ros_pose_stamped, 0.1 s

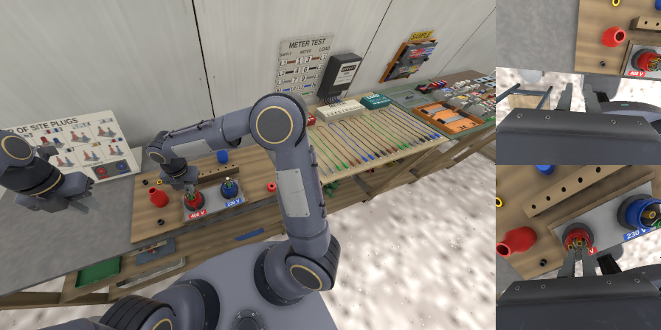R 407 77 140, 0 0 -100, -34 -94 0, 12. L 367 318 249, 1 0 -100, 1 -100 0, 21. Base. Camera 43 -24 678, 58 -21 -78, -34 -94 0
right_pose: {position: {x: 0.4073, y: 0.0771, z: 0.1399}, orientation: {x: 0.985, y: -0.173, z: 0.000, w: 0.001}}
right_gripper: {position: 0.0115}
left_pose: {position: {x: 0.3674, y: 0.3184, z: 0.2491}, orientation: {x: 1.000, y: 0.005, z: 0.003, w: 0.000}}
left_gripper: {position: 0.0207}
base: {forward: 0.0000, left: 0.0000, turn_left: 0.000}

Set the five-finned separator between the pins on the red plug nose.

right_pose: {position: {x: 0.4070, y: 0.0773, z: 0.1362}, orientation: {x: 0.985, y: -0.173, z: 0.000, w: 0.001}}
right_gripper: {position: 0.0000}
left_pose: {position: {x: 0.3674, y: 0.3185, z: 0.2490}, orientation: {x: 1.000, y: 0.005, z: 0.003, w: 0.000}}
base: {forward: -0.0001, left: -0.0001, turn_left: 0.000}
